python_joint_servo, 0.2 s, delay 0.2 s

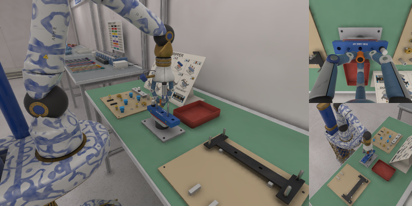R joints 26 13 18 111 -5 57 -65, 451 -64 985, -1 0 -100, 50 87 0, 15, tips 0 -18 146, 14 9 146, -11 7 146. Torso joints 504. Base. Camera 92 -544 1269, 49 75 -44, 83 -56 -1
arm.servo_j([0.446, 0.227, 0.322, 1.939, -0.085, 0.994, -1.133])
arm.gripper.move(0.015)
arm.move_thumb(0.000, -0.018, 0.146)
arm.move_index(0.014, 0.009, 0.146)
arm.move_middle(-0.011, 0.007, 0.146)
torso.move(0.504)
base.move(0.000, 0.000, 0.000)

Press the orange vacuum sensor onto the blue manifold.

arm.servo_j([0.437, 0.259, 0.319, 1.923, -0.100, 1.004, -1.119])
arm.gripper.move(0.000)
arm.move_thumb(-0.001, -0.003, 0.139)
arm.move_index(-0.004, -0.005, 0.134)
arm.move_middle(0.004, -0.001, 0.137)
